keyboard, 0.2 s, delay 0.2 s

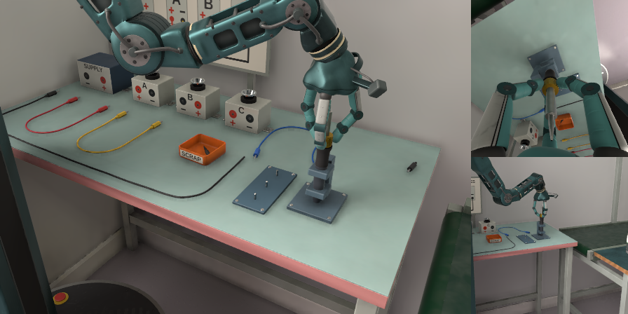R 168 365 703, 0 100 0, -99 0 -12, 22, tips 0 -20 151, 19 11 153, -14 8 151. Camera 1320, 1 51 86, 100 -2 0

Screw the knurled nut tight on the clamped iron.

> s1 q10
